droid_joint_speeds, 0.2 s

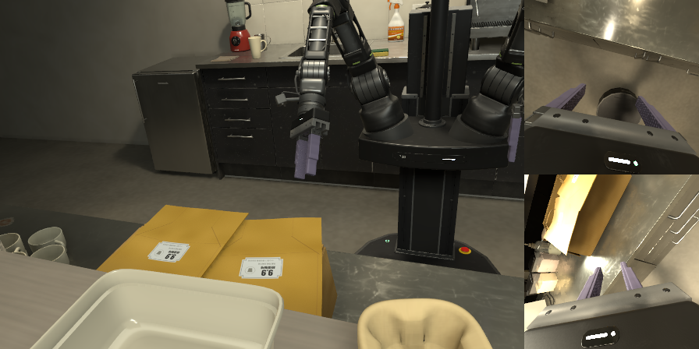R joints -5 8 -10 114 -28 16 55, 618 -261 991, 67 6 -74, -49 -71 -51, 40. L joints -26 25 -28 78 -9 79 2, 548 230 1030, 0 0 -100, 0 -100 0, 110. Torso joints 503. Camera 1474 30 1433, -81 -38 -43, -37 92 -11

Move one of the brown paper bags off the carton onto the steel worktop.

[0.09, 0.24, -0.25, -0.01, 0.04, -0.90, 0.23, 0.63, 0.00, 0.00, 0.00, 0.00, 0.00, 0.00, 0.00, 0.00, 0.000]
